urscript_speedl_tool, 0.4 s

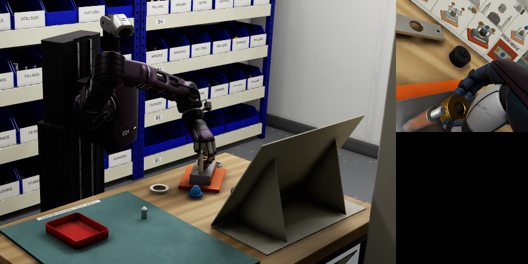R 47 686 1836, 0 100 0, 54 0 -84, 30, tips 14 17 104, 20 59 105, 6 60 105, -9 34 55, -18 33 50. Base. Camera 759, 1 31 95, 100 -4 0

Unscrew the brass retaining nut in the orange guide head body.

speedl(in_tool([0.003, -0.002, -0.001, 0.02, -0.01, -1.95]), a=5)
rq_move(213)
set_thumb([0.001, 0.021, -0.005])
set_index([-0.002, -0.010, -0.003])
set_middle([-0.001, -0.006, -0.002])
set_ring([0.000, 0.000, -0.006])
set_little([0.002, 0.000, -0.006])
set_base([0.000, 0.000, 0.000])
